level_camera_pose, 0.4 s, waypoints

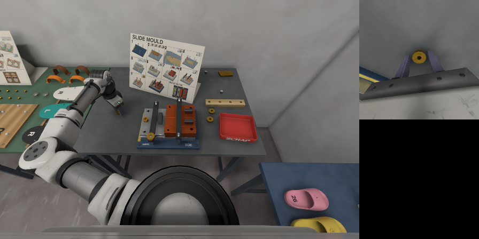R -332 609 495, -1 100 0, -76 -1 64, 45. Base. Head 0 54. Camera 608, 0 81 58, 100 0 0
R417652374499600500424499564045 B500500500 E500500

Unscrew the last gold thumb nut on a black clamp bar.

R422636369499600501443499582045 E499500
